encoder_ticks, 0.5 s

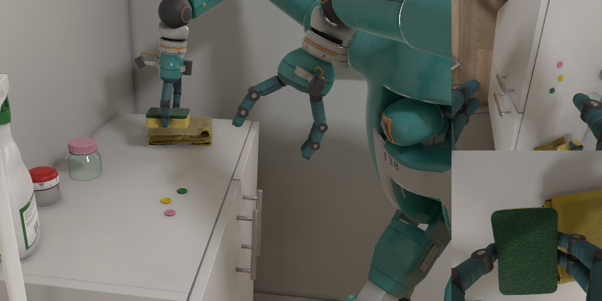R joints 87 124 -72 119 -78 70 -33, 375 -495 91, 8 -6 -99, -62 -79 0, 56, tips 0 -38 145, 12 35 147, -12 35 146. L joints 126 34 -71 118 -98 81 77, 383 -112 160, 29 -28 -91, 74 -53 40, 110, tips 0 64 146, 12 -62 147, -12 -63 147. Torso joints 386. Camera 895 457 429, -54 -75 -37, -81 58 1
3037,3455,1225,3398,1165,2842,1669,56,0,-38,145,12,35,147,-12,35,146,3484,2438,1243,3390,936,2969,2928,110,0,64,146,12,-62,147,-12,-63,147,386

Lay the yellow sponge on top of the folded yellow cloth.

3019,3590,1093,3360,1227,2743,1398,41,0,-36,146,12,34,147,-12,33,146,3484,2438,1242,3389,935,2969,2928,110,0,64,146,12,-63,147,-12,-63,147,386
